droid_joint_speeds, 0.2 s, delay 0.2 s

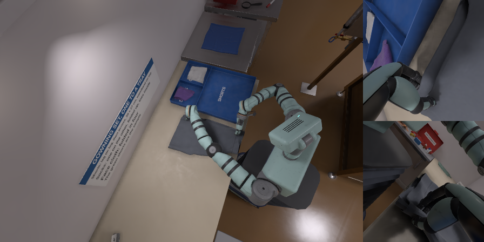R joints 46 60 -40 130 119 -71 -20, 335 -83 20, -5 22 -97, -22 95 22, 13, tips 13 26 104, 18 52 106, 3 53 106. L joints 95 11 -56 29 87 -79 -21, 702 21 22, 23 46 -86, -34 86 37, 14, tips 13 -24 104, 19 -50 105, 3 -50 105. Torso joints 184. Base. Camera 337 407 1213, 29 -27 -92, -82 -57 -10

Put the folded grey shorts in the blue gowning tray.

[0.00, 0.00, 0.00, 0.00, 0.00, 0.00, 0.00, 0.67, 0.001, 0.007, 0.004, -0.001, -0.019, 0.005, 0.000, -0.005, 0.004, 0.00, 0.00, 0.00, -0.01, 0.00, 0.00, 0.00, 0.67, 0.000, 0.000, 0.000, -0.001, 0.007, 0.001, 0.000, 0.000, 0.000, 0.000, 0.000, 0.000, 0.00]
